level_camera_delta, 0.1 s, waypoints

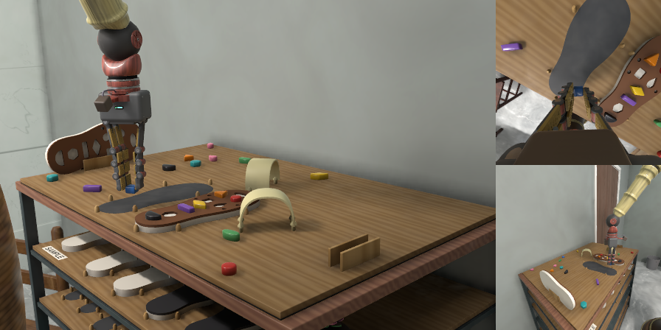R -246 294 1123, 0 100 0, 97 0 -25, 20. Base. Camera 369, -1 24 97, 100 3 0

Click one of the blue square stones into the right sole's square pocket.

R574491496500533500490 B500500500
